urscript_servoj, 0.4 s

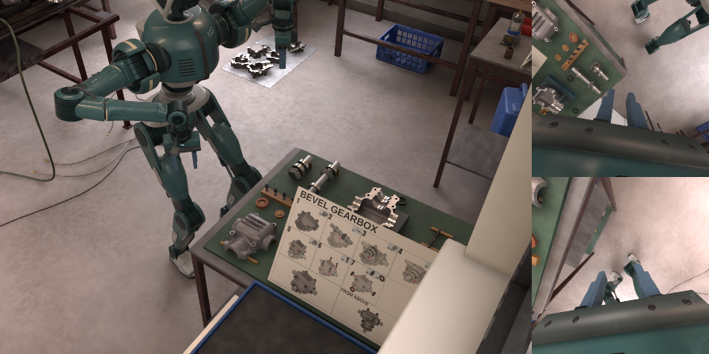R joints 122 66 -124 124 -82 79 89, 367 -281 1004, 0 0 -100, -58 -81 0, 50. L joints 135 19 -107 77 -49 99 -81, 448 81 1260, 0 -1 -100, -70 71 -1, 22. Torso joints 425. Base. Camera 1455 -978 2157, -52 50 -69, 70 71 -1
servoj([2.1266, 1.1546, -2.1698, 2.1647, -1.4363, 1.3845, 1.5527]) # right
rq_move(140) # right
servoj([2.3510, 0.3402, -1.8665, 1.3514, -0.8585, 1.7254, -1.4075]) # left
rq_move(204) # left
set_torso([0.425])
set_base([0.000, 0.000, 0.0000])

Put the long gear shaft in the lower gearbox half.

servoj([2.1277, 1.1541, -2.1693, 2.1668, -1.4361, 1.3855, 1.5553]) # right
servoj([2.3525, 0.3438, -1.8661, 1.3559, -0.8586, 1.7239, -1.4064]) # left
set_base([0.013, 0.071, -0.0463])
